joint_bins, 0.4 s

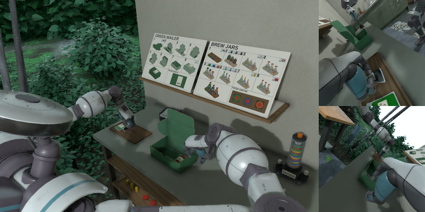R joints 123 58 -96 106 116 -46 -55, 718 -156 141, 21 12 -97, 5 99 13, 25, tips 21 27 153, 22 89 155, 9 55 93. L joints 96 47 -55 56 104 -88 -93, 845 431 35, 11 -1 -99, 7 100 0, 0, tips 24 -45 133, 28 -68 134, 9 -56 79. Torso joints 381. Camera -79 -652 918, 67 58 -46, 63 -77 -7

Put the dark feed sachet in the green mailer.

128 128 128 128 128 128 128 55 128 128 128 128 128 128 128 128 128 131 130 127 131 130 125 132 0 128 129 128 127 126 129 128 129 132 129
